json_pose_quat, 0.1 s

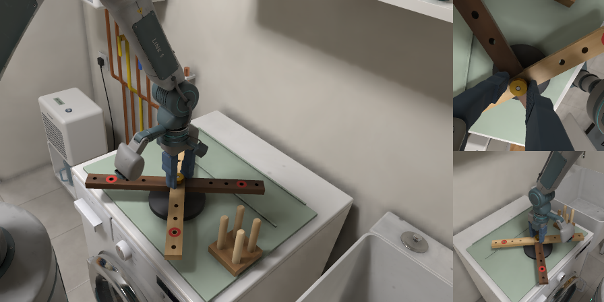R 477 -68 90, 0 1 -100, -100 9 0, 37. Camera -27 -540 716, 67 43 -60, 60 -79 10
{"arm": {"position": [0.477, -0.068, 0.090], "rotation": [0.003, -0.676, 0.737, 0.003], "gripper": 0.037}}

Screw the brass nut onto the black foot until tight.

{"arm": {"position": [0.480, -0.071, 0.090], "rotation": [0.000, -0.732, 0.682, 0.000], "gripper": 0.000}}
